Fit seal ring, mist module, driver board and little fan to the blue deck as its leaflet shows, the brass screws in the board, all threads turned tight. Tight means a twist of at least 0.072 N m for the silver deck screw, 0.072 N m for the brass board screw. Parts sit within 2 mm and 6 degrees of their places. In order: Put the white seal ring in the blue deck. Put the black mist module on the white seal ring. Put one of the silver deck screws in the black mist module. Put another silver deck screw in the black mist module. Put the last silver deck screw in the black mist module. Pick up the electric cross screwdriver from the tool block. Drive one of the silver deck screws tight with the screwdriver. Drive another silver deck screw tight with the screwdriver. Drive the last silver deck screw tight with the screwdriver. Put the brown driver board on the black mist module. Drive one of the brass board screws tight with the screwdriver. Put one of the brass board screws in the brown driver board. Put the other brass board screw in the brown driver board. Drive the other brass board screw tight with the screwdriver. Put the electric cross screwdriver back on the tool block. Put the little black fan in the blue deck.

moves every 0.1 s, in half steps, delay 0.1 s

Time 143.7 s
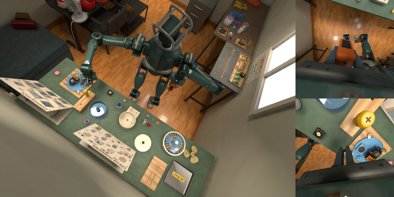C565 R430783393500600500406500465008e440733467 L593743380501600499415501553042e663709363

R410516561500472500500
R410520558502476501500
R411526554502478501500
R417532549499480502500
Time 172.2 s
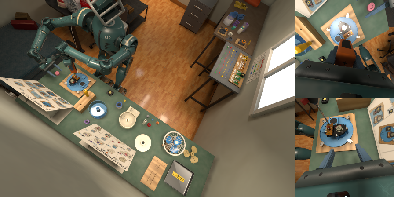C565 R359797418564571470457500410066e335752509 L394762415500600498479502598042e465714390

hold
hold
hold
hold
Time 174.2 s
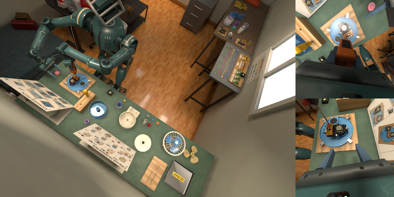C565 R359797418564571470457500409066e335752509 L394762415500600498479502598042e465714390

hold
hold
L498510499
hold
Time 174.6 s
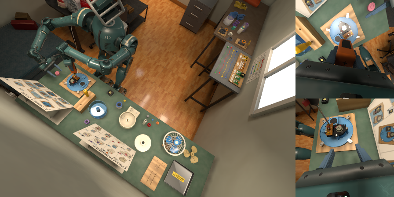C565 R359797418564571470457500410066e335752509 L394763415500600498479502598042e465714390

hold
hold
hold
hold
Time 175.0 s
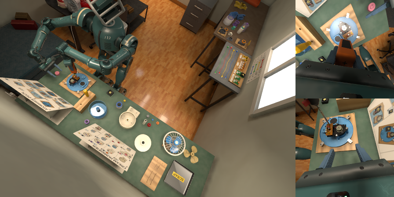C565 R359797418564571470457500409066e335752509 L394763415500600498478502598042e465714390

L498510499500504500500
hold
hold
hold
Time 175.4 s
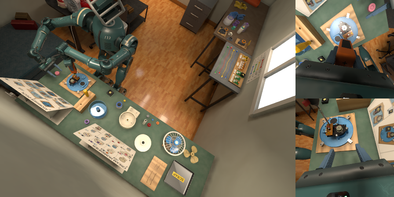C565 R359797418564571470457500409066e335752509 L394763415500600499477502597042e465714390

hold
L500512500
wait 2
L500508500500502500500
L500506500500498500500
L500504500500494500500
L500500500500492500500
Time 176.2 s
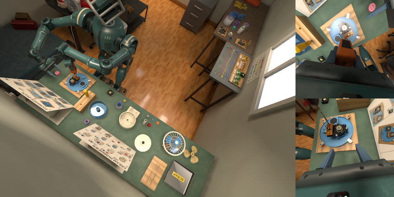C565 R359797418564571470457500410066e335752509 L394763415500600498477502597042e465714390

L500488500
L497474500500498500500
L493464505
R500500500 L486464512500502500500
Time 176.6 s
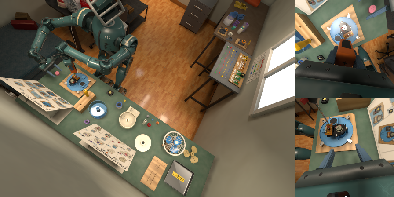C565 R359797418564571470457500409066e335752509 L394760415501600499473502596042e465713391

L466470524500508500500
L449480531500510500500
L459498526500508500500
L476512514499504502500
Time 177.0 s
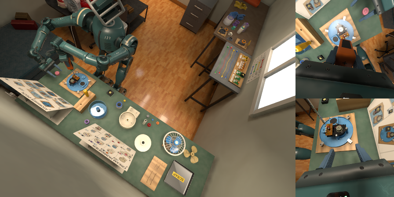C565 R359797418564571470457500409066e335752509 L388755419501600499477501597042e458710396

L492512504
hold
hold
L502512501
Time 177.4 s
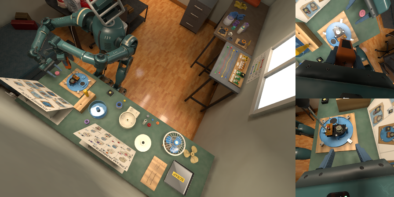C565 R359797418564571470457500409066e335752509 L385756421500600498479502598042e456711398

L502524501
L503524500
L501516498
L500512500
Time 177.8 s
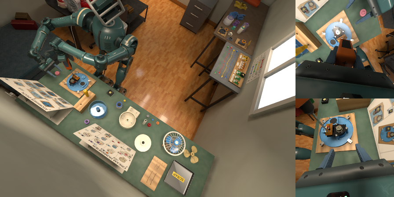C565 R359797418564571470457500409066e335752509 L385760421500600498479502598042e456713398

L500512503
L500512500500500500500
L500514500
hold
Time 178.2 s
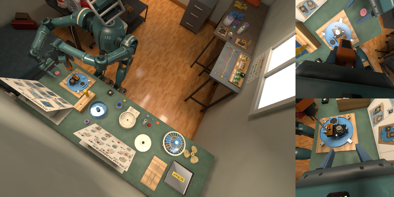C565 R359797418564571470457500409066e335752509 L385762421500600498479502598042e456714397

hold
hold
hold
hold
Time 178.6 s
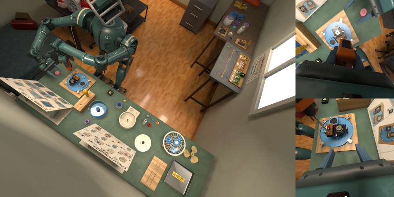C565 R359797418564571470457500410066e335752509 L385762421500600499479501598042e456714397

L500514500
hold
hold
hold
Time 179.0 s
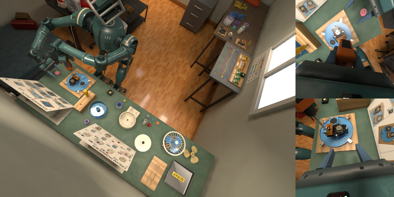C565 R359797418564571470457500409066e335752509 L385762421500600499479501598042e456714397

hold
hold
hold
hold
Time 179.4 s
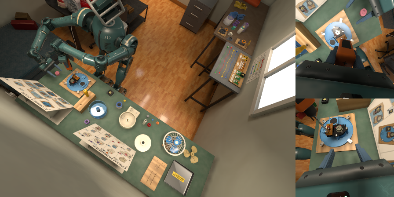C565 R359797418564571470457500409066e335752509 L385762421500600499479501598042e456714397

hold
L500512500
hold
hold
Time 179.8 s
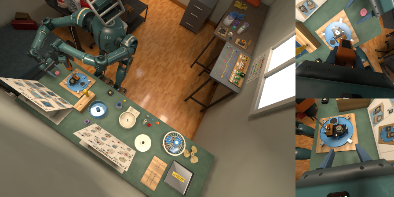C565 R359797418564571470457500409066e335752509 L385762421500600499479501598042e456714397

L500512500
hold
hold
hold
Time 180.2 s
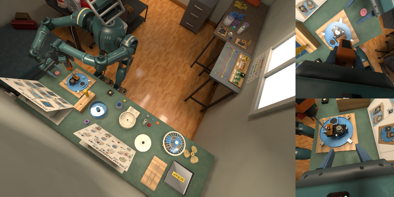C565 R359797418564571470457500410066e335752509 L385762421500600499479501598042e456714397

L500512500
hold
hold
hold
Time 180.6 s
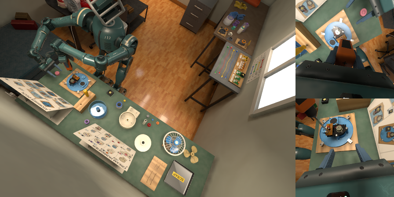C565 R359797418564571470457500410066e335752509 L385762421500600499479501598042e456714397

hold
hold
hold
hold
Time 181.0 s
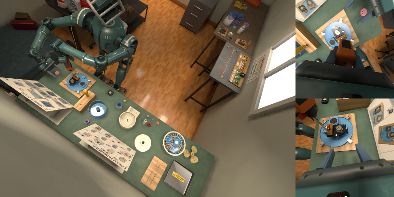C565 R359797418564571470457500409066e335752509 L385763421500600499478501598042e456714397

hold
L499512502
hold
hold
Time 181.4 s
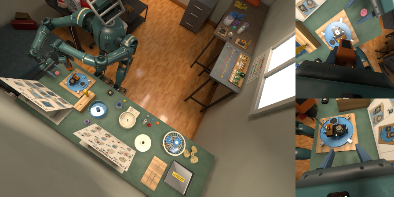C565 R359797418564571470457500409066e335752509 L385763421500600499477501597042e456714397

hold
L500512500
hold
hold
hold
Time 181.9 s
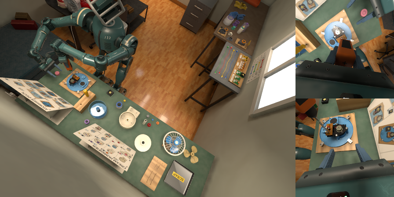C565 R359797418564571470457500410066e335752509 L385763421500600499477501597042e456714397

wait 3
L500510500500502500500
L500506500500498500500
L500504500500494500500
L500498500500492500500
L500482500500494500500
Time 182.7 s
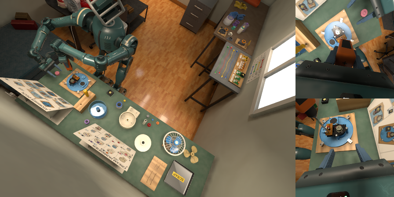C565 R359797418564571470457500410066e335753509 L385763421500600499475501597042e456714397

L501464498
L505452484500496500500
L512452463500490500500
L521464432500482500500
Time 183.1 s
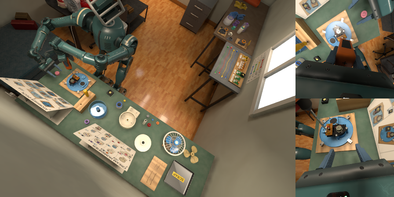C565 R359797418564571470457500409066e335752509 L385757420500600499472501596042e457711397

L530476411500478500500
L536484398500472500500
L536486398500468500500
L536486398500464500500
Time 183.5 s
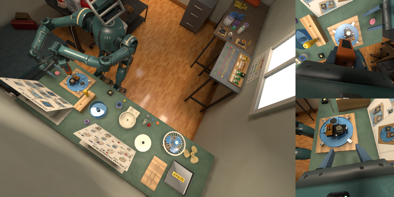C565 R359797418564571470457500410066e335752509 L391751403500600499457501590042e465709392

L535486400500464500500
L537488399500464500500
L539490398497466500500
L540494399497468500500
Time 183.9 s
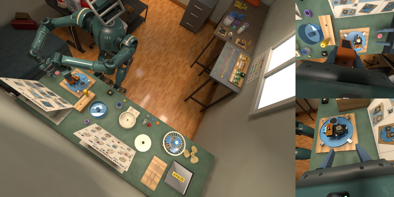C565 R359797418564571470457500410066e335752509 L399748381500600500435500576042e473709387

L541498402500470500500
L540512409500476500500
L537524419500482500500
L526534449499488502500
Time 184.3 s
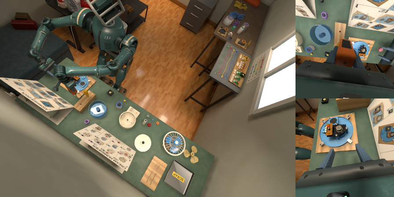C565 R359797418564571470457500410066e335752509 L408749360500600500420500560042e477710385

L512536479
L503524497498498499500
hold
L499498502
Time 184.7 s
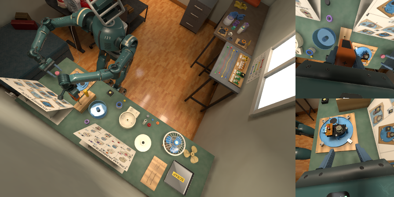C565 R359797418564571470457500410066e335752509 L411756353500600499416500555042e480714383

hold
hold
L500506503
L499514504
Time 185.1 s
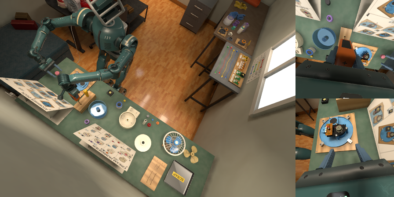C565 R359797418564571470457500410066e335752509 L411756353500600499416501555042e479714383

L500520503
L500518503
L502516501
L502516501
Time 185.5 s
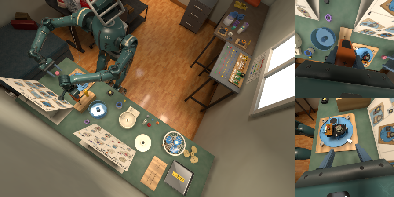C565 R359797418564571470457500409066e335752509 L411760353500600499416501555042e480716382

L502518501
L500524500
L500534500
L500542500
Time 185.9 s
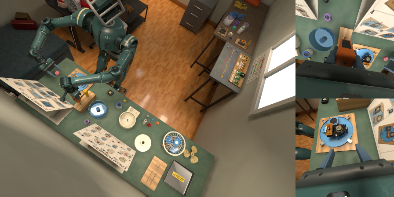C565 R359797418564571470457500409066e335752509 L411765353500600499416501555042e481718382

L502544501
L500542500
L500532500
L500522500
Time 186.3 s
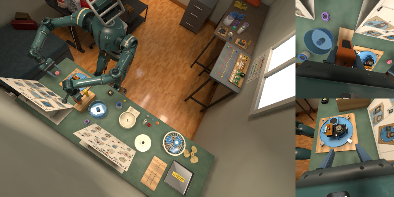C565 R359797418564571470457500409066e335752509 L411775353500600499417501555042e482723381

hold
hold
L502498501
hold
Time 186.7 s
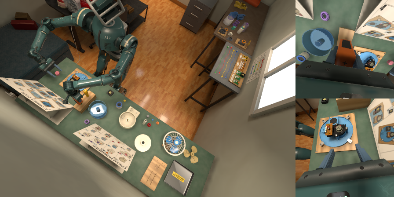C565 R359797418564571470457500409066e335752509 L411777353500600499416501555042e482724380

L500498500
L500500500500500500514
hold
hold
